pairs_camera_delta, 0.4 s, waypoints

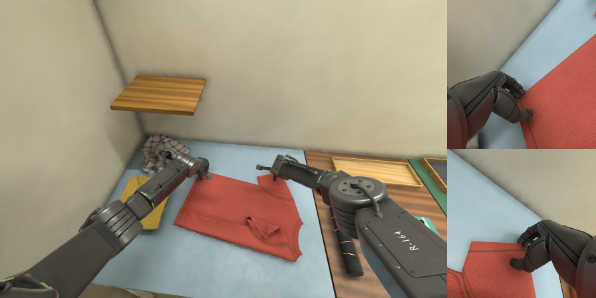R 224 112 859, 1 68 73, 38 -68 63, 32, tips 12 17 104, 18 62 106, 3 62 105, -10 62 102, -24 64 91. L -85 108 863, 1 68 73, -29 70 -65, 31, tips 13 -18 104, 17 -61 105, 3 -61 105, -10 -61 102, -23 -62 92. Base. Camera 709, 0 -70 -72

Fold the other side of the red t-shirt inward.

R: position x=-1 y=+4 z=+1 rotation rx=+0.0 ry=+0.1 rz=+0.0 grip=-10 thumb thumb_x=+0 thumb_y=+5 thumb_z=+0 index index_x=+0 index_y=-6 index_z=+0 middle middle_x=+0 middle_y=-5 middle_z=+0 ring ring_x=+0 ring_y=-5 ring_z=+0 little little_x=+1 little_y=-6 little_z=+0 | L: position x=-1 y=+3 z=+0 rotation rx=-0.1 ry=-0.1 rz=+0.0 grip=-9 thumb thumb_x=+0 thumb_y=-5 thumb_z=+0 index index_x=+0 index_y=+4 index_z=+0 middle middle_x=+0 middle_y=+4 middle_z=+0 ring ring_x=+0 ring_y=+5 ring_z=+0 little little_x=+0 little_y=+6 little_z=+0 | base forward=+0 left=+0 turn_left=+0.0
